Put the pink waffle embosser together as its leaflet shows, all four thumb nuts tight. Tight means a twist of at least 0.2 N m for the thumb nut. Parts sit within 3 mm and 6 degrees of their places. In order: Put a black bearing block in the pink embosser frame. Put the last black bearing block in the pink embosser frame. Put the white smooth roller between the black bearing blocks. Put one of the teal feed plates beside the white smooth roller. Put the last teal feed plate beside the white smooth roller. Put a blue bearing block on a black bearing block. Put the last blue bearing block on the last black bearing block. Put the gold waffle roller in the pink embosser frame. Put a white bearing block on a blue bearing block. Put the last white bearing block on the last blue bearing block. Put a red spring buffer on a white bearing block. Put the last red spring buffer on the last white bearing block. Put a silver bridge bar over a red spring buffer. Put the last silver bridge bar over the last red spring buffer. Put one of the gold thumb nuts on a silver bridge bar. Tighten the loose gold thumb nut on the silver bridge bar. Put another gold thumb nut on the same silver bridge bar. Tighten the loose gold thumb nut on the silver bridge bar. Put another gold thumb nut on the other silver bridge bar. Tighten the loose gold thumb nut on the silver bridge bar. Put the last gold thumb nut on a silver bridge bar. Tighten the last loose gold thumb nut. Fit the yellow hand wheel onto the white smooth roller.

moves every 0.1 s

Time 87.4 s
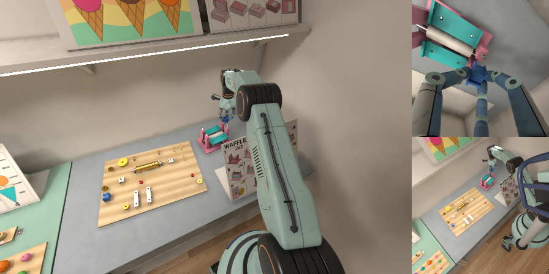C546 R529647428505600503588495548018t500476647i509509648m491509647e533562342

R500511499
hold
hold
hold
R500503500
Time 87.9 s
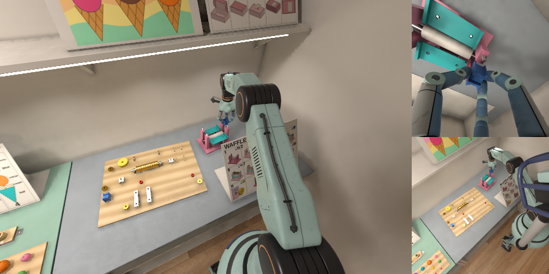C546 R529649428505600504588494548018t500476647i509509648m491509647e533563343

R500507500
R500508500500499500500
R500507500
hold
hold
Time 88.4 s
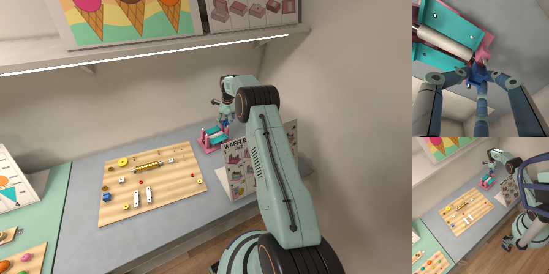C546 R529653428505600504587494549018t500476647i509509648m491509647e533564343

hold
R500508500501500499500
R500518500501500498500
R500524500
R500524500
